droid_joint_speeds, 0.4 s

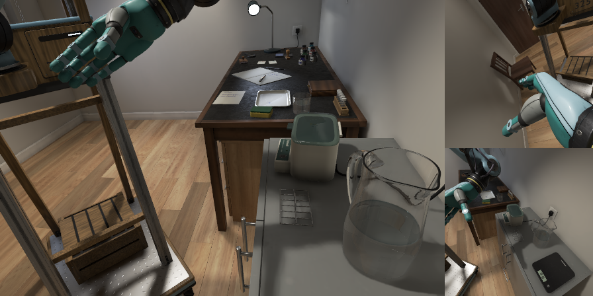R joints -48 44 -15 91 -31 95 -129, 681 96 398, 47 -80 -39, -88 -41 -23, 96, tips 15 -12 123, 21 106 124, 4 106 125, -13 107 122, -28 104 102. Torso joints 783. Camera 1120 49 459, -74 45 -50, 56 82 -10

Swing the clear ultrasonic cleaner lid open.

[-0.04, -0.03, 0.07, 0.04, 0.17, -0.38, 0.34, 0.22, 0.000, 0.036, 0.002, 0.000, -0.035, 0.002, 0.000, -0.035, 0.000, 0.000, -0.035, 0.000, 0.001, -0.020, 0.011, 0.000]
